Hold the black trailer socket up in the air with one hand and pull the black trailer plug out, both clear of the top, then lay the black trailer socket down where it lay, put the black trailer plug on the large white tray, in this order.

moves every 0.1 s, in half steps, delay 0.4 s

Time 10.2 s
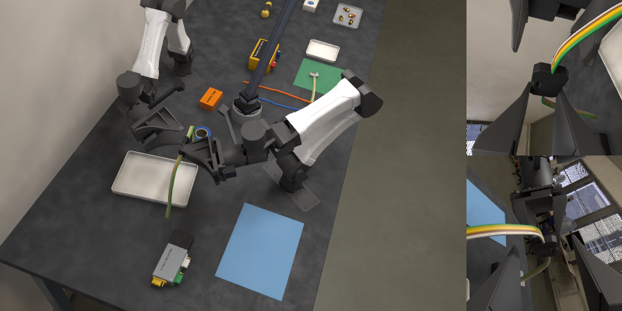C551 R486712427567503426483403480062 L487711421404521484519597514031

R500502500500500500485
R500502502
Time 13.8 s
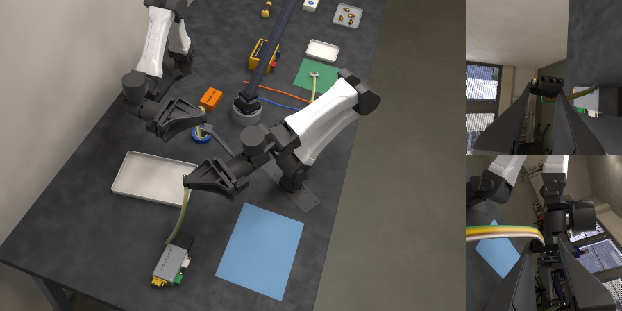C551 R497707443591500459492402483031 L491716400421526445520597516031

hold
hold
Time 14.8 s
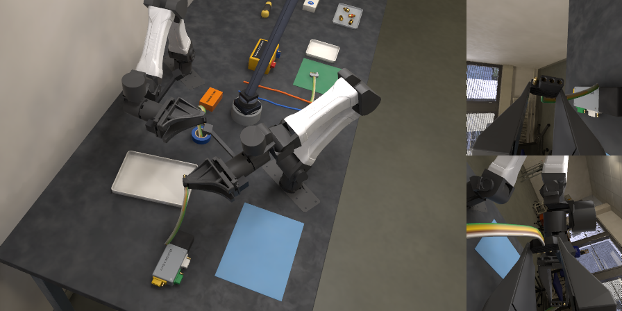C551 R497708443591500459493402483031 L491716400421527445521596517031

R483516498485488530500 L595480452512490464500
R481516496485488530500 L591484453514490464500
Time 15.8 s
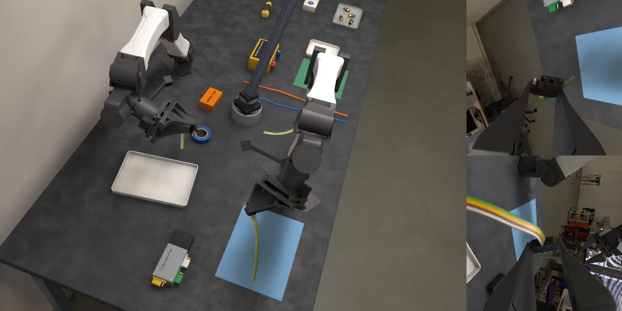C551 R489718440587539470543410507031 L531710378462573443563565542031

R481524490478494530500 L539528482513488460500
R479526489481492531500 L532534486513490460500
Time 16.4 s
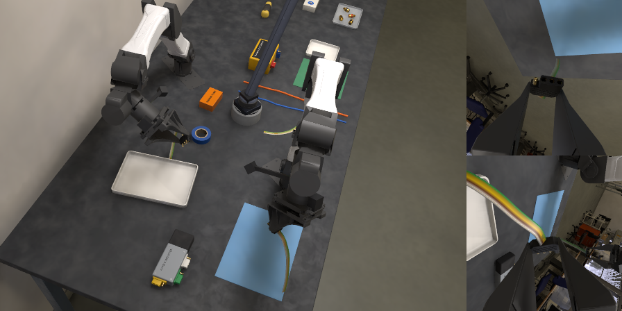C551 R484724439576556467565428526031 L545716371499588453576531557031

R482532486492490535500 L505580505510492473500
R484534485490490533500 L498598511506496484500
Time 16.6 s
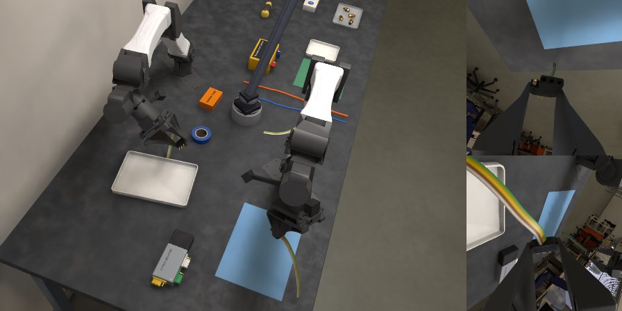C551 R482726439570563467571436530031 L548720371512589457577519561031

R486534485489490531500 L493608512
R490534486487490532500 L487606515500498498500
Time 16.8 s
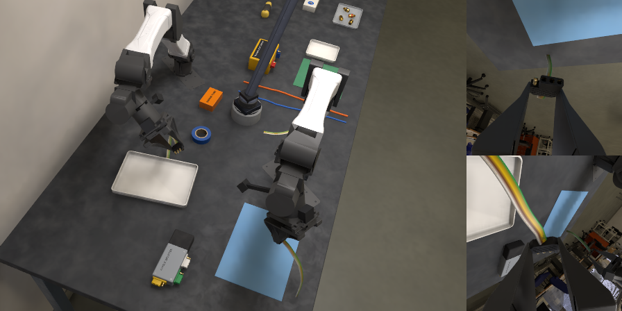C551 R480729437564569467577445534031 L549725370525589461576507564031

R492534485485490532500 L485598516
R497536486485490532500 L487582515
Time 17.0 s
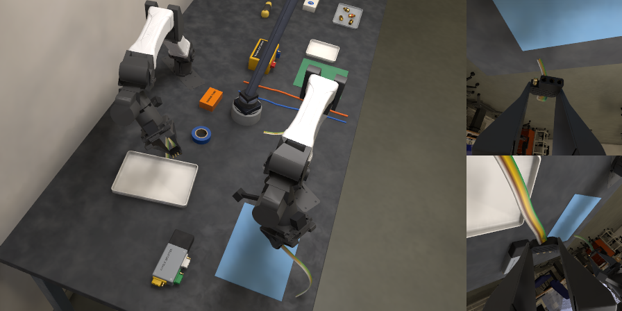C551 R478731436557575467581455538031 L550733371532588464575499566031

R497538486487490532500 L489566515
R501540487488490534500 L491550513
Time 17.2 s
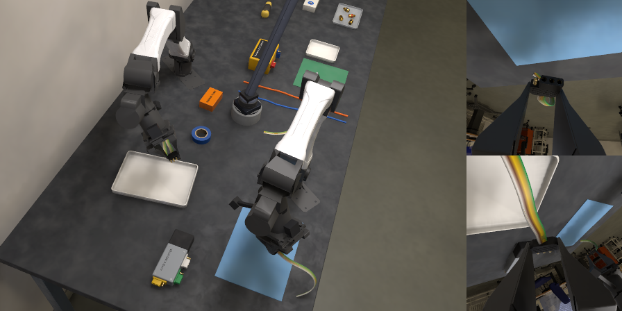C551 R477735434550579466584465542031 L549744372534587465575498566031

R503538487489490531500 L492538510500500500519
R502524489493494520500 L495522505
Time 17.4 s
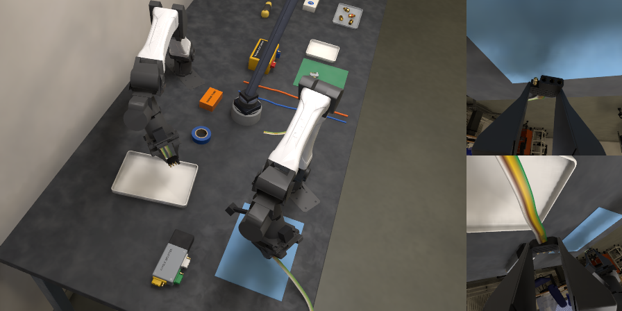C551 R477738433543582463586476546031 L547752374534587465575498567031

R501510496496496509500
hold
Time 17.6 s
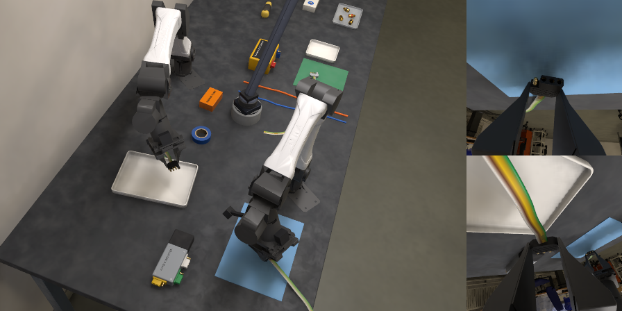C551 R476741431535585460586487550031 L546758375534587465575498567031

hold
hold
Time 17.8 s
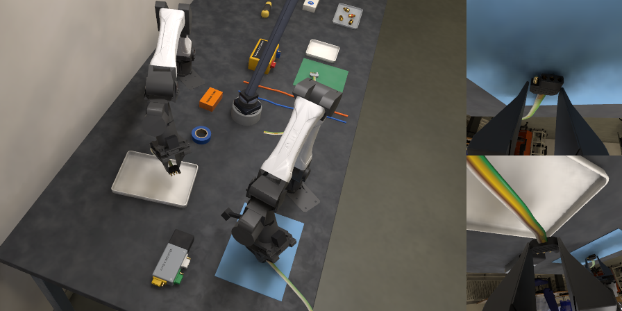C551 R477745430528587459585497552031 L546761376534587465575498567047

hold
hold
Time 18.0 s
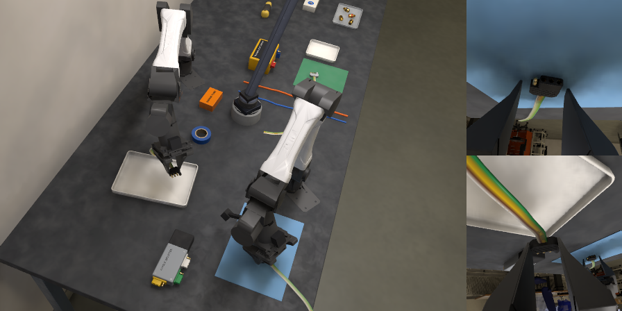C551 R477746430527587458585499553031 L545762376534587465575498567050

R493526489500490500500 L499476502
R488554482502480501500 L495448505
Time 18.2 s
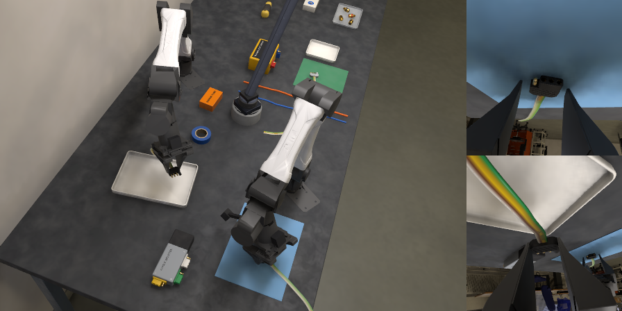C551 R477746430527587458585499553031 L545762376534587465575498567050

R486570483504474501500 L488420511
R488564486504476499500 L484406518
R494552491504478499500 L479406524
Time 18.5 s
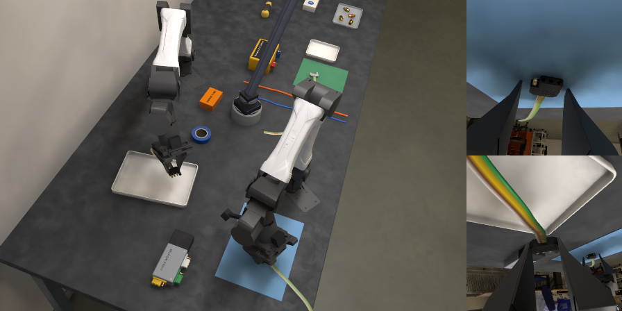C551 R477746430527587458585499553031 L545762376534587465575498567050

R497540495504480499500 L479414526
R500526498504486499500 L486442518
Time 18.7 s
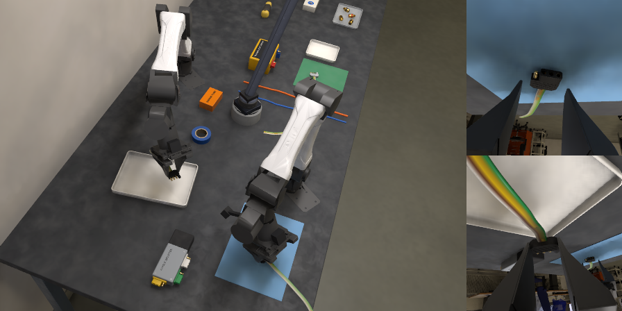C551 R476750429529587461582499558031 L545758376534587465575498567050

L494472510
hold
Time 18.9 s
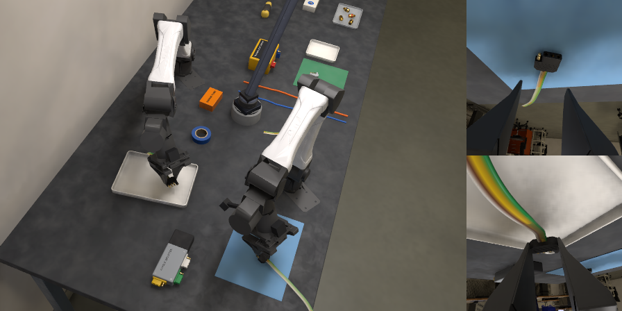C551 R475757428532588464577498564031 L543749378534587465575498567050

hold
hold
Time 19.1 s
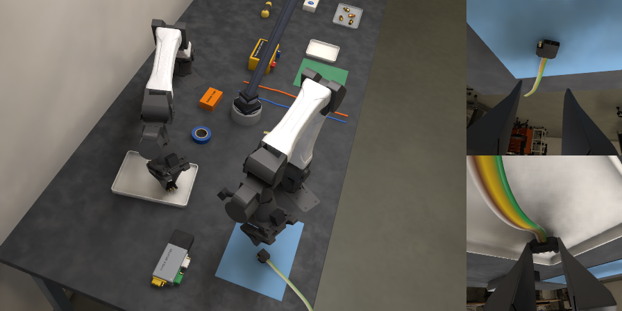C551 R474761427534588468572497569031 L541741380534587465575498567050

hold
hold
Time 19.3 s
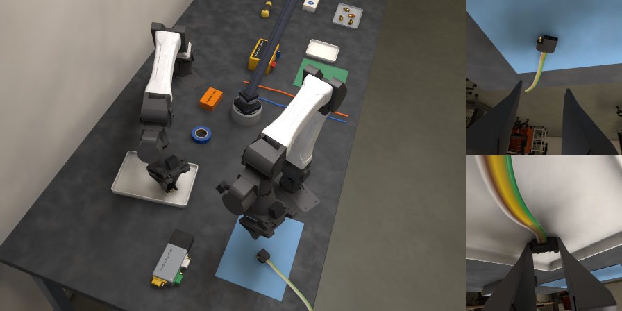C551 R474762427535588470570496571031 L540738381534587465575498567050

hold
hold
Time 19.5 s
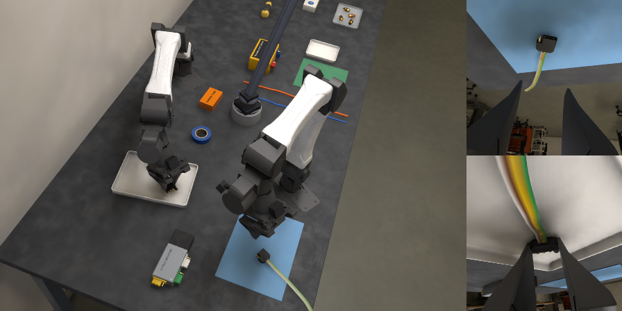C551 R474762427535589470570496571031 L540738381534587465575498567050

hold
hold
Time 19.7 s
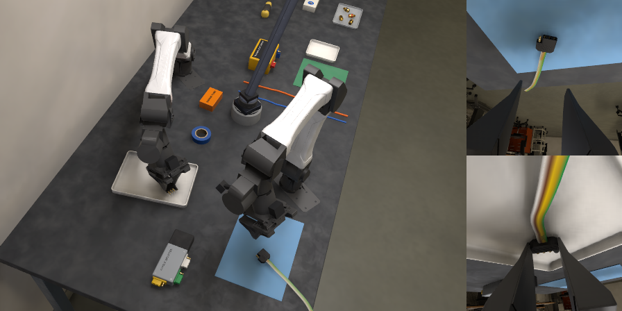C551 R474762427535589470570496571031 L540738381534587465575498567050

R500502500500500498519
hold
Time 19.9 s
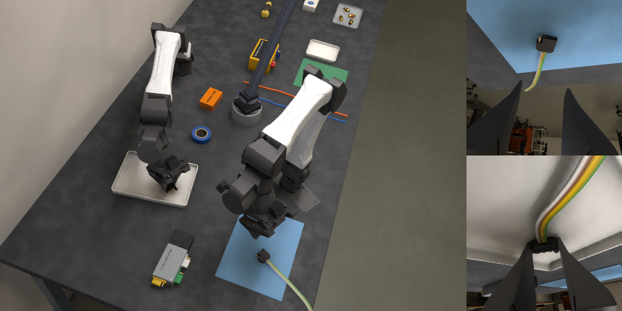C551 R474762427535589470570496571031 L540738381534587465575498567050

hold
hold
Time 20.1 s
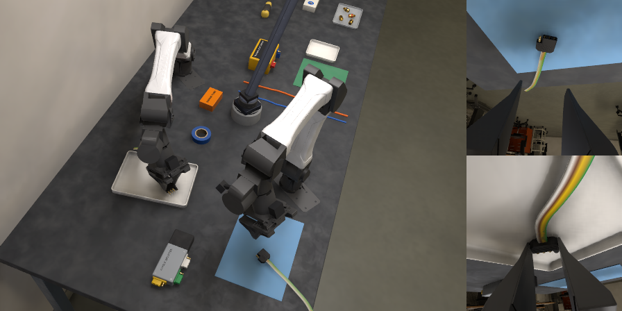C551 R474762427535589470570496571031 L540738381534587465575498567050

hold
R498486500
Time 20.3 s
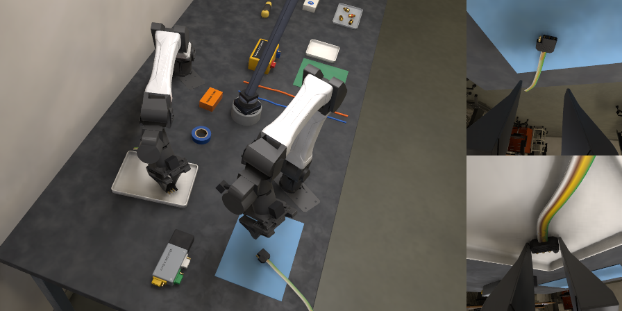C551 R474762427535588469571496571044 L540738381534587465575498567050

R496460501
R491432506
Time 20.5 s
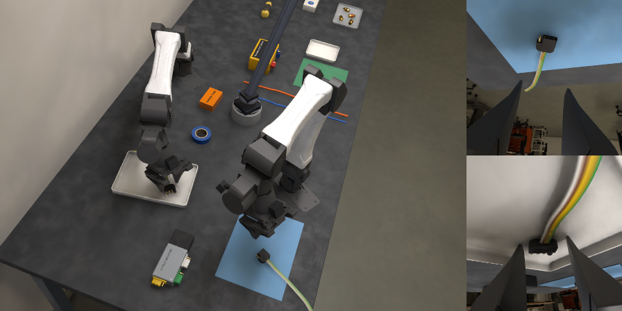C551 R474762427536588469570496571050 L540738381534587465575498567050

R484412512
R480404519
R475406523
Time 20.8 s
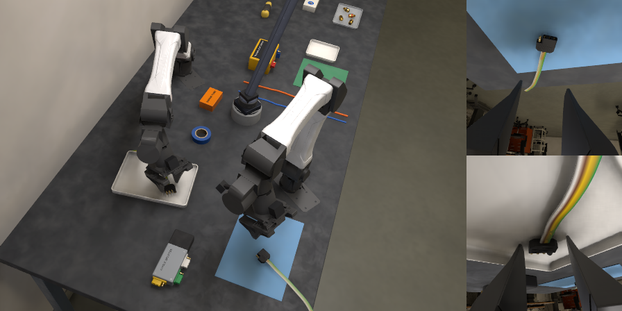C551 R474761427536588469571496571050 L540738381534587465575498567050

R480426519
R488454509
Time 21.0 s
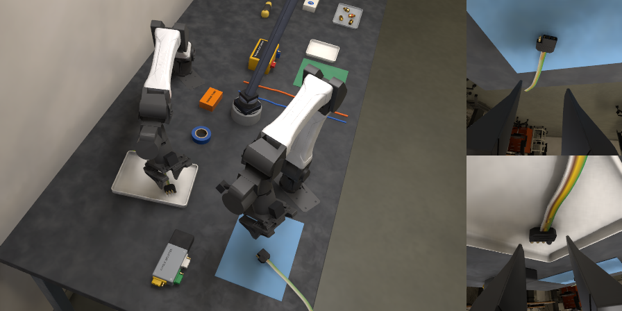C551 R473756427536588470571496571050 L540738381534587465575498567050

hold
hold
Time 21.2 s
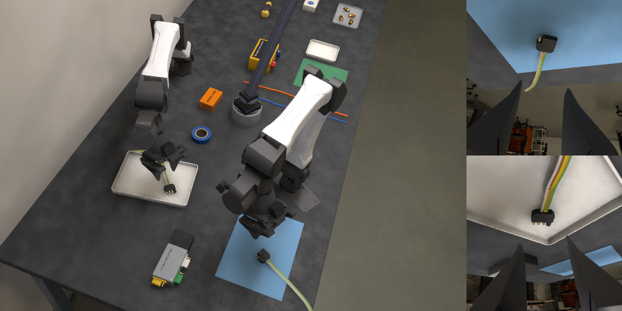C551 R472747429536588470571496571050 L540738381534587465575498567050

hold
R502496500498498500500
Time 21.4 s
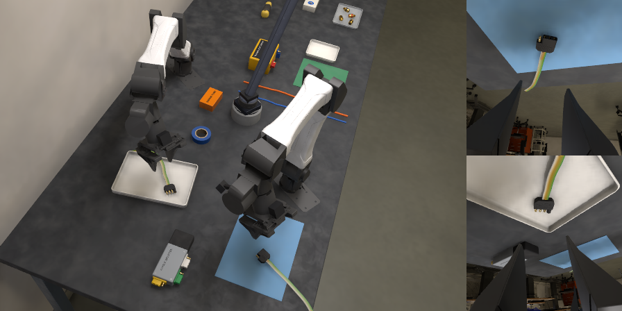C551 R469741432536589471570494571050 L540738381534587465575498567050

hold
R500500498
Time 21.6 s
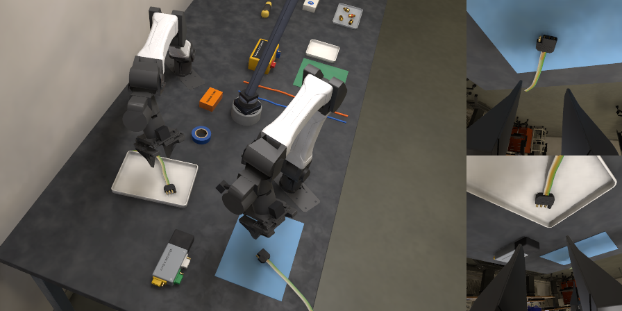C551 R469739432536589470571495571050 L540738381534587465575498567050

hold
hold
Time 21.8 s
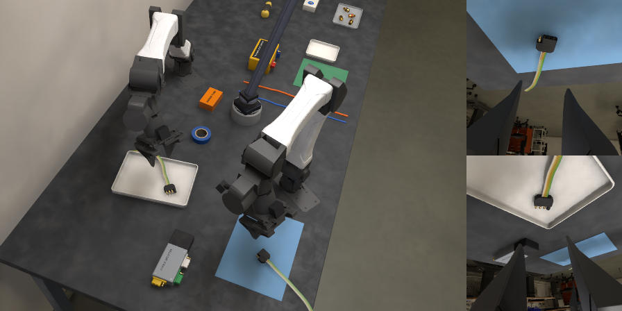C551 R469738432536588470571496571050 L540738381534587465575498567050

hold
hold
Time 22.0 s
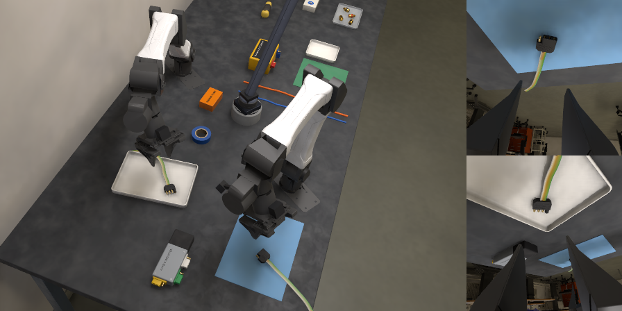C551 R469738432536588470570496571050 L540738381534587465575498567050

hold
hold
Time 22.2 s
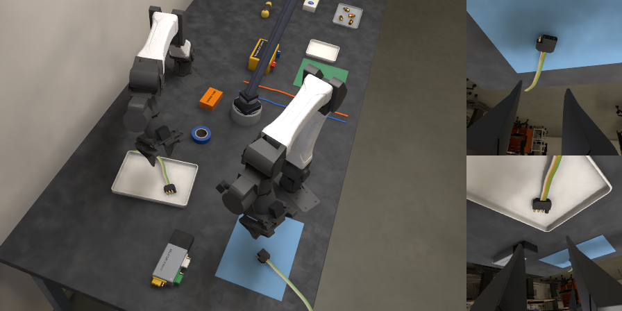C551 R469738432536588470570496571050 L540738381534587465575498567050

hold
hold
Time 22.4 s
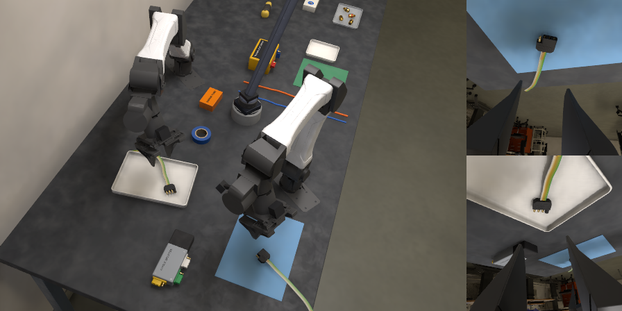C551 R469738432536588470570496571050 L540738381534587465575498567050

hold
hold
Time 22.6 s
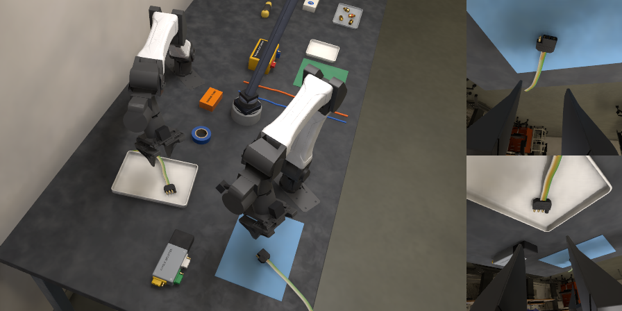C551 R469738432536588470570496571050 L540738381534587465575498567050

done
